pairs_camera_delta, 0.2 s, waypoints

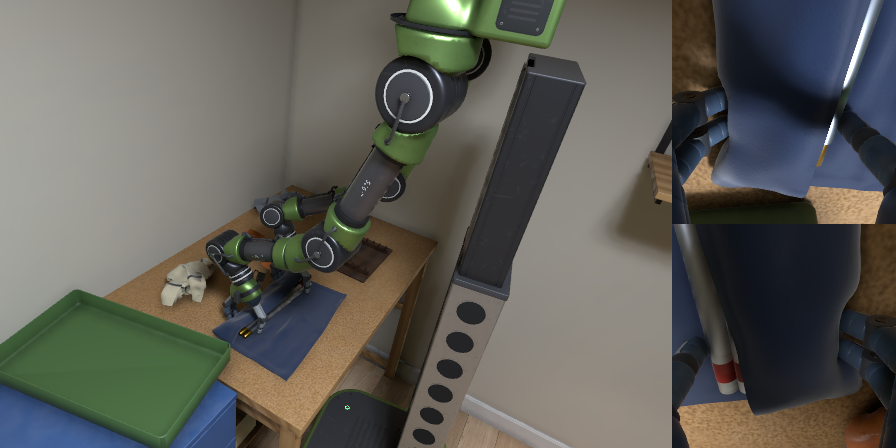R -146 184 1418, -11 84 52, -86 -34 37, 91, tips 0 -64 146, 12 45 147, -12 46 147. L -252 274 1250, -12 85 52, 86 35 -37, 72, tips 0 46 146, 12 -43 147, -12 -43 146. Base. Camera 939, 13 -84 -52

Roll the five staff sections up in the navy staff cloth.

R: position x=-1 y=-1 z=+0 rotation rx=+0.5 ry=-0.6 rz=+1.1 grip=-4 thumb thumb_x=+0 thumb_y=+0 thumb_z=+0 index index_x=+0 index_y=-3 index_z=+0 middle middle_x=+0 middle_y=-4 middle_z=+0 | L: position x=+0 y=-1 z=-1 rotation rx=+0.9 ry=-0.5 rz=+1.1 grip=-16 thumb thumb_x=+0 thumb_y=-9 thumb_z=-1 index index_x=+0 index_y=+7 index_z=+0 middle middle_x=+0 middle_y=+8 middle_z=+0 | base forward=+0 left=+0 turn_left=+0.0
